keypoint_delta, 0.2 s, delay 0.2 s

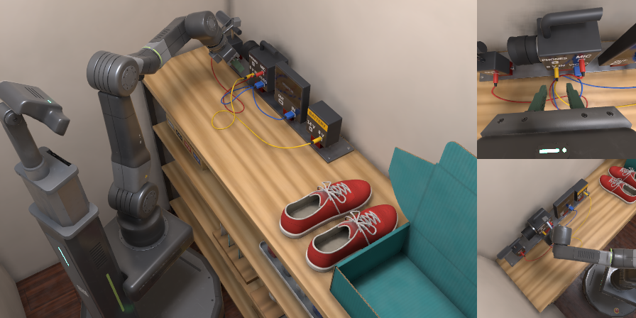R -39 986 1351, 43 86 26, 52 0 -86, 39. Camera 1110, -2 73 68, 100 3 0

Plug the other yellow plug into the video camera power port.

R458474474494500509506500489
